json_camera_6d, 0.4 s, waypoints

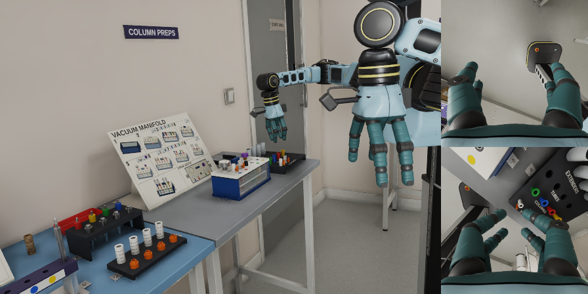R 227 -40 1345, 22 94 26, -16 -22 96, 24, tips 19 -20 131, 19 20 131, -19 19 131, -19 -19 131. L 261 30 566, 10 97 24, 5 -24 97, 112, tips 19 66 131, 19 -66 131, -19 -66 131, -19 66 131. Base. Camera 451, -9 -97 -23
{"right": {"position": [0.227, -0.040, 1.345], "rotation": [-0.963, 0.248, -0.103, -0.160, -0.224, 0.961], "gripper": 0.024, "thumb": [0.019, -0.020, 0.131], "index": [0.019, 0.020, 0.131], "middle": [-0.019, 0.019, 0.131], "ring": [-0.019, -0.019, 0.131]}, "left": {"position": [0.261, 0.030, 0.566], "rotation": [-0.994, 0.082, 0.068, 0.046, -0.241, 0.969], "gripper": 0.112, "thumb": [0.019, 0.066, 0.131], "index": [0.019, -0.066, 0.131], "middle": [-0.019, -0.066, 0.131], "ring": [-0.019, 0.066, 0.131]}, "base": [0.000, 0.000, 0.000]}

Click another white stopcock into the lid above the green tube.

{"right": {"position": [0.284, 0.017, 1.417], "rotation": [-0.959, 0.262, -0.107, -0.168, -0.222, 0.960], "gripper": 0.024, "thumb": [0.019, -0.020, 0.131], "index": [0.019, 0.020, 0.131], "middle": [-0.019, 0.019, 0.131], "ring": [-0.019, -0.019, 0.130]}, "left": {"position": [0.261, 0.029, 0.566], "rotation": [-0.994, 0.081, 0.068, 0.047, -0.240, 0.970], "gripper": 0.112, "thumb": [0.019, 0.066, 0.131], "index": [0.019, -0.066, 0.131], "middle": [-0.019, -0.066, 0.131], "ring": [-0.019, 0.066, 0.131]}, "base": [0.000, 0.000, 0.000]}
